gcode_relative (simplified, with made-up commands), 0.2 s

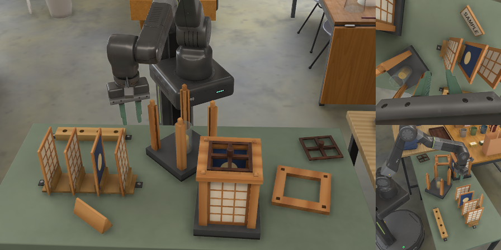R 469 -403 243, 0 1 -100, -17 -98 -1, 31. Base. Camera 1502 -703 1013, -73 34 -60, 43 90 -2

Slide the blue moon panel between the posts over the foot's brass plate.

G91 G1 X-11.4 Y-41.5 Z-10.3 A-0.4 B0.0 C-7.2 S31.2
